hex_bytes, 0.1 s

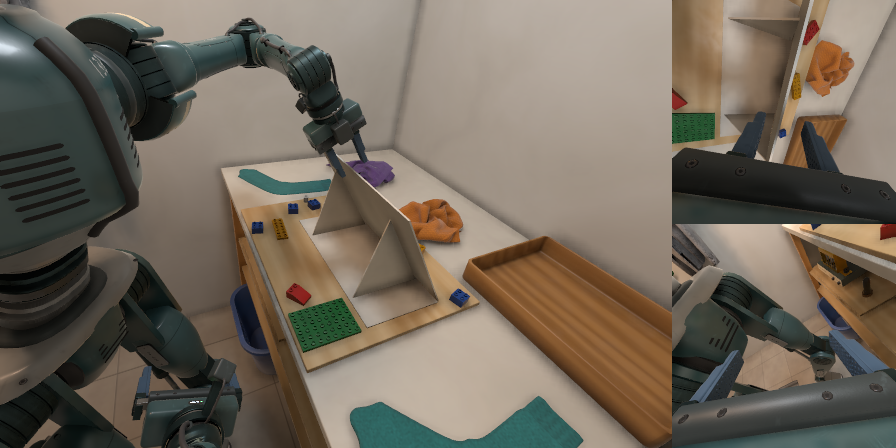R -199 510 282, -42 42 80, 89 35 28, 110. L 55 275 631, 45 87 19, 79 -49 38, 47. Base. Camera 1361, 5 57 82, 100 -8 0

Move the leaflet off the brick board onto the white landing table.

8008008008008008000008067F286A800800800AB2800800800
